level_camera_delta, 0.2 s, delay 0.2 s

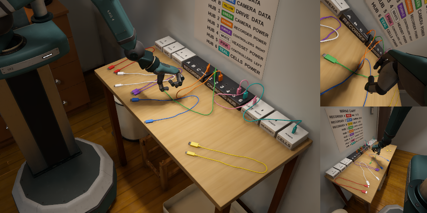R 9 823 977, 14 96 -22, 95 -8 29, 14, tips 17 27 106, 17 67 108, 6 43 74. Base. Camera 897, -3 68 73, 100 5 0

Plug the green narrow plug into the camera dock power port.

R498500510497494508500t500499500i500500500m500500500 B500500500
